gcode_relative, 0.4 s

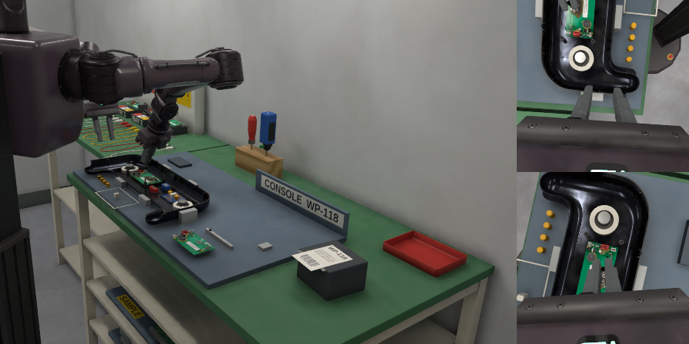R 476 -112 86, 14 40 -91, 95 -32 0, 6. L 509 54 130, -20 -28 -94, -81 59 0, 30. Base. Camera -1026 -919 664, 90 26 -34, 29 -96 4

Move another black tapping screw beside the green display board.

T1 G91 G1 X-76.0 Y-88.9 Z3.5 A0.1 B-0.3 C-4.2 S0.0
T2 G91 G1 X-0.6 Y-1.1 Z0.3
